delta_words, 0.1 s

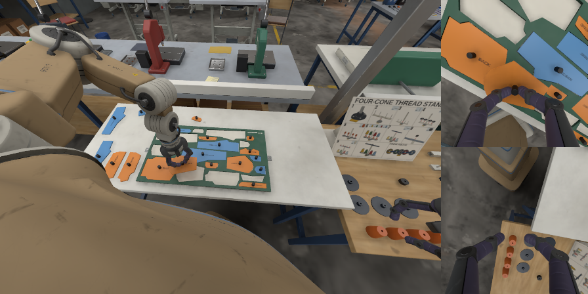R 462 421 36, 0 100 0, -8 0 100, 34, tips 0 -26 146, 0 25 146. L -158 527 278, 0 100 0, 85 0 53, 8, tips 0 13 145, 0 -11 146. Base. Head 28 56. Camera 602, 0 83 56, 100 0 0

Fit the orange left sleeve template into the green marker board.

R right 1 down 1 near 1 tipaway 0 open 1t500500500i500501500 L right 24 down 18 near 16 tipnear 1 cw 6 close 8t500490496i500514493 B500500500
